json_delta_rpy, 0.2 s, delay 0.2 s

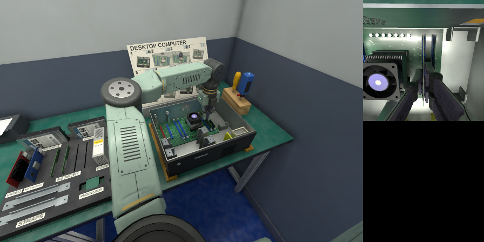R 695 -340 24, 1 0 -100, 1 -100 0, 2. Base. Camera 232 -29 513, 67 -26 -69, -36 -93 0

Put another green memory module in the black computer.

{"arm": {"position": {"x": 0.0, "y": -0.2, "z": -0.4}, "grip": 0.00}}
